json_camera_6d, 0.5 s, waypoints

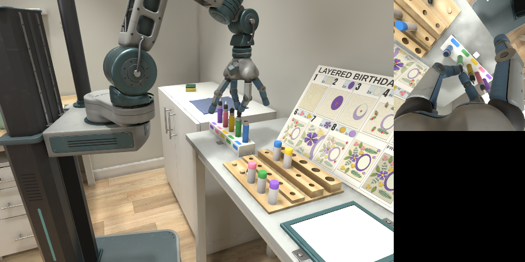R 143 -82 866, 3 92 38, -34 -35 87, 2, tips 0 -10 157, 101 0 154, 0 11 157, -101 0 154. Base. Camera 406, -3 -92 -38
{"arm": {"position": [0.143, -0.082, 0.866], "rotation": [-0.940, 0.155, -0.304, -0.340, -0.349, 0.873], "gripper": 0.002, "thumb": [0.000, -0.010, 0.157], "index": [0.101, 0.000, 0.154], "middle": [0.000, 0.011, 0.157], "ring": [-0.101, 0.000, 0.154]}, "base": [0.000, 0.000, 0.000]}

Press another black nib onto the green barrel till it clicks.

{"arm": {"position": [0.144, -0.069, 0.871], "rotation": [-0.940, 0.155, -0.304, -0.340, -0.349, 0.873], "gripper": 0.000, "thumb": [0.000, -0.005, 0.155], "index": [0.101, 0.000, 0.154], "middle": [0.000, 0.003, 0.153], "ring": [-0.101, 0.000, 0.154]}, "base": [0.000, 0.000, 0.000]}
